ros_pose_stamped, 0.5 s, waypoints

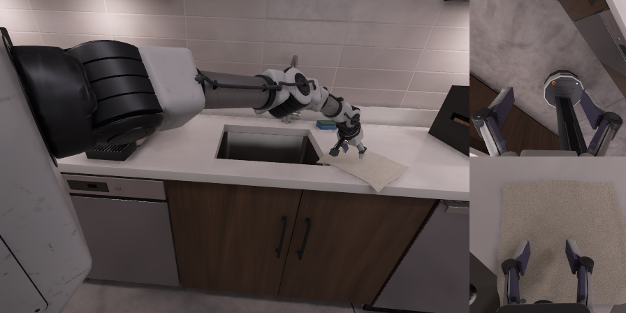R 30 -1050 47, -9 -61 -79, -100 7 6, 55. L 680 248 328, 0 0 -100, 0 -100 0, 96. Camera -233 -177 448, 64 -58 -50, -66 -75 4
right_pose: {position: {x: 0.0301, y: -1.0502, z: 0.0470}, orientation: {x: 0.650, y: -0.686, z: 0.200, w: 0.257}}
right_gripper: {position: 0.0554}
left_pose: {position: {x: 0.6803, y: 0.2476, z: 0.3285}, orientation: {x: -1.000, y: 0.000, z: 0.000, w: 0.001}}
left_gripper: {position: 0.0960}

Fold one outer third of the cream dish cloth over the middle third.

right_pose: {position: {x: 0.1279, y: -1.0351, z: 0.0528}, orientation: {x: 0.672, y: -0.679, z: 0.151, w: 0.254}}
right_gripper: {position: 0.0318}
left_pose: {position: {x: 0.6803, y: 0.2468, z: 0.3286}, orientation: {x: -1.000, y: 0.000, z: 0.000, w: 0.001}}
